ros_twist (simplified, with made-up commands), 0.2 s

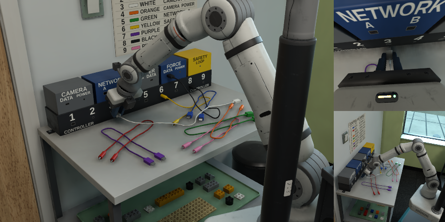R 625 326 40, 51 20 -83, 37 -93 0, 17. Camera -541 491 574, 87 -26 -42, -29 -96 -2

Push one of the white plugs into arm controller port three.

twist: {linear: {x: 0.012, y: -0.001, z: -0.003}, angular: {x: 0.00, y: 0.00, z: 0.00}}
gripper: {position: 0.000}
